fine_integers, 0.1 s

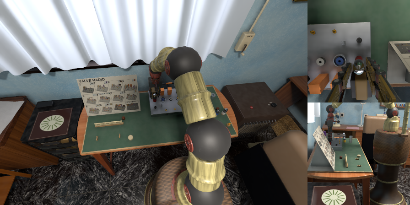R 677 16 135, 0 0 -100, 11 99 0, 39. Base. Camera 51 175 959, 56 -13 -82, -23 -97 0
67738,1616,13526,1733,31357,31,3913,0,0,0

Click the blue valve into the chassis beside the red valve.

67757,1634,14931,1733,31355,34,3916,23,1,1
